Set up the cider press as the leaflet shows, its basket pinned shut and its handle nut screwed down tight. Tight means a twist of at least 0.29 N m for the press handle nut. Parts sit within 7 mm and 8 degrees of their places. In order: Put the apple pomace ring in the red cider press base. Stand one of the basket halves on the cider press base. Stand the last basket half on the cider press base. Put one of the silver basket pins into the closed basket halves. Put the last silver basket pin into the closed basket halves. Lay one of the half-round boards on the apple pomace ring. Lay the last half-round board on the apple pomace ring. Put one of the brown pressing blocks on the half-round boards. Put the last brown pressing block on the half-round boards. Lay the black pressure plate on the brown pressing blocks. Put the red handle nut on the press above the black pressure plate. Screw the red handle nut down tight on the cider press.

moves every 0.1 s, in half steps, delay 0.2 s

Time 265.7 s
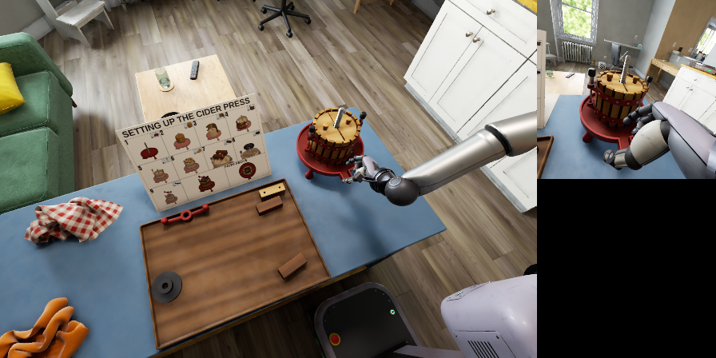C560 R555672351448582522534496594033t512508604i513571606m505537563r492534555e632598331

hold
hold
R487506482500492500500
R477514465500484500500
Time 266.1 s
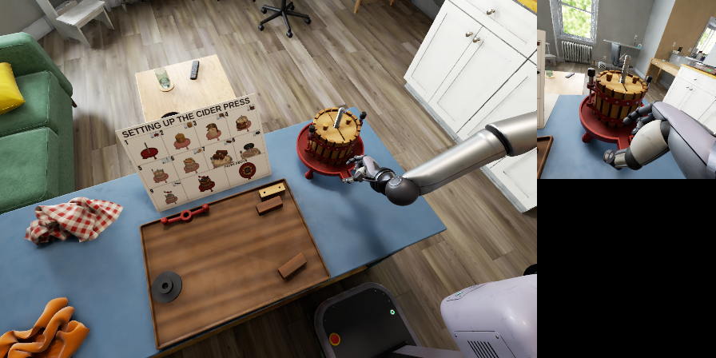C560 R555672351447582522534497594033t512508604i513571606m505537563r492534555e632598331

R463524440500472500500
R451530424498464501500
R443532413498458501500
R440536408498456501500
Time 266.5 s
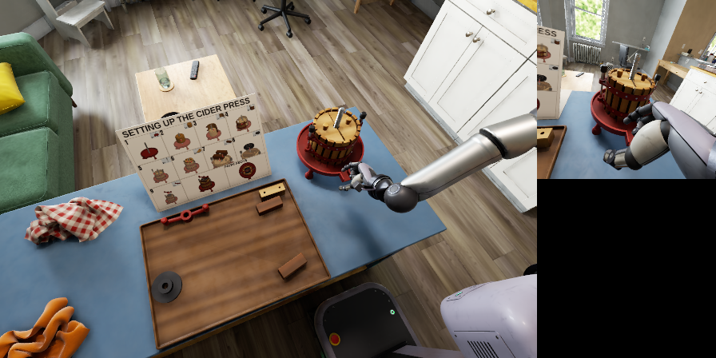C560 R550676343445582514521497598033t512508604i513571606m505537563r492534555e628599331

R439536406498456501500
R439536406497454499500
R439536406497454499500
R440536408497454499500e448532491
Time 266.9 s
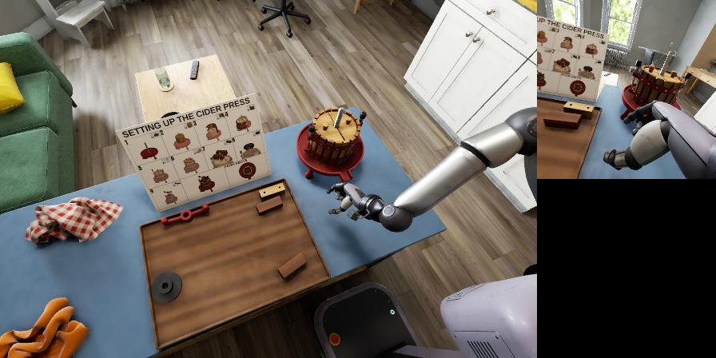C560 R538683324443582496491498600033t512508604i513571606m505537563r492534555e620603331

R440536408498456501500e448538491
R440536408498456501500
R441536410498456501500
R443534413498458501500
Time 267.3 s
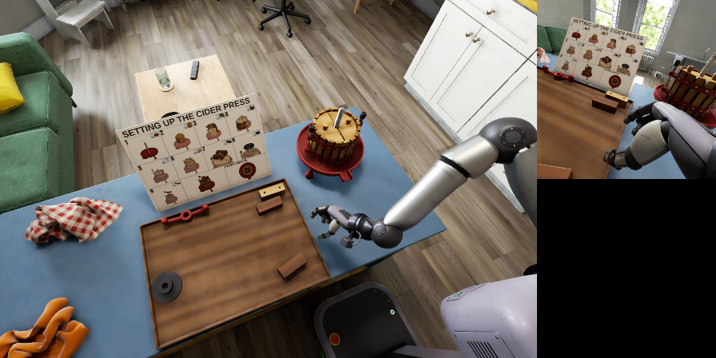C560 R529688310446582483468499595033t512508604i513571606m505537563r492534555e610609329

R453528428498466501500
R466520446500476500500
R480510470500486500500
hold
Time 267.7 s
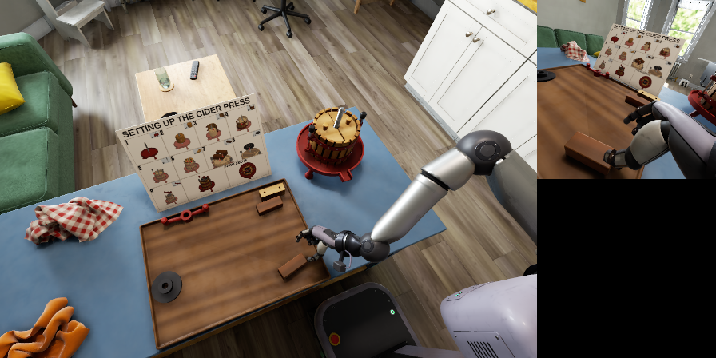C560 R521694296451582471448500585033t512508604i513571606m505537563r492534555e602614325

hold
hold
hold
hold
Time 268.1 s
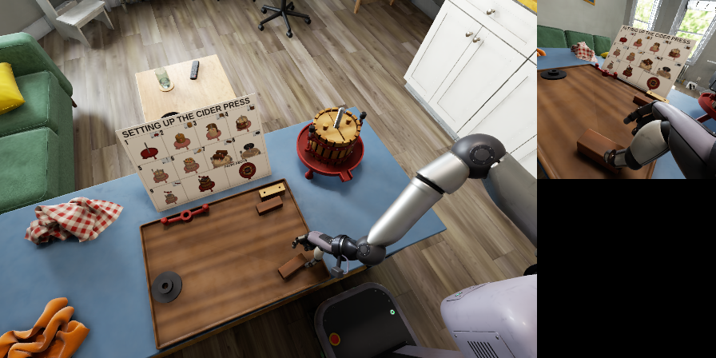C560 R520694295452582470446500584033t512508604i513571606m505537563r492534555e601614325

R499500498
hold
hold
R499520494500498500500
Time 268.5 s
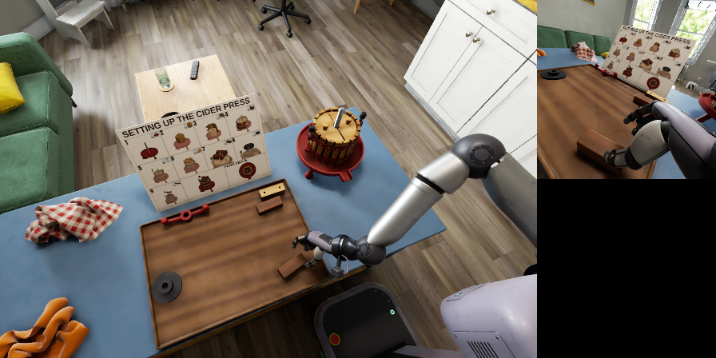C560 R520694295452582469447500585033t512508604i513571606m505537563r492534555e601614325

R497538490
R497554490
R498556492
R499550494
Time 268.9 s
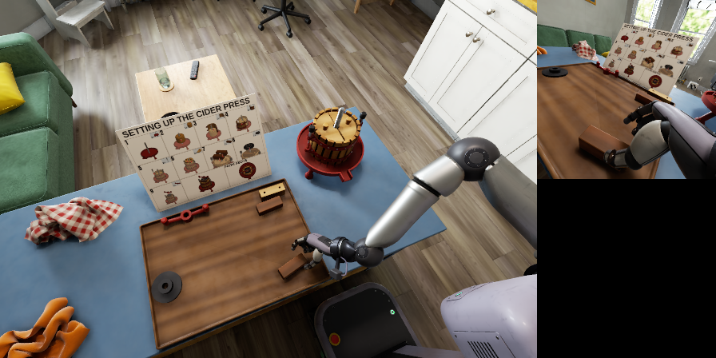C560 R519701294452582469446500584033t512508604i513571606m505537563r492534555e600618324

R501542497500500500500
R501528497
hold
hold
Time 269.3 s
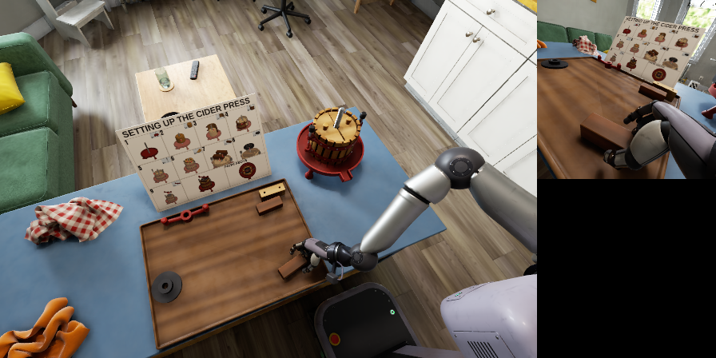C560 R519708293452582469446500584033t512508604i513571606m505537563r492534555e598625324

hold
hold
Rt500506500i500496500
hold
